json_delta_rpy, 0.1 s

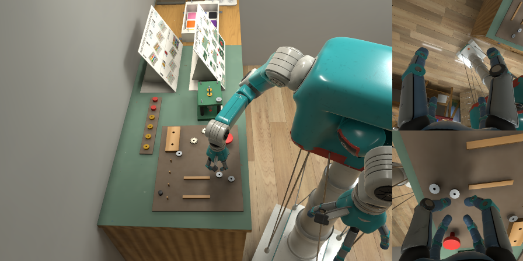R 151 -442 88, -1 -1 -100, -42 -91 1, 37, tips 0 -25 123, 25 0 123, 0 25 123, -25 0 123. L 418 -7 506, 0 0 -100, 0 -100 0, 126, tips 0 73 123, 73 0 123, 0 -73 123, -73 0 123. Base. Camera 782 -120 1165, -53 -35 -77, -48 87 -6

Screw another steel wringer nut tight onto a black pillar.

{"right": {"position": {"x": 1.6, "y": 0.9, "z": -5.4}, "rotation": {"roll": 0.2, "pitch": -0.1, "yaw": 0.7}}}
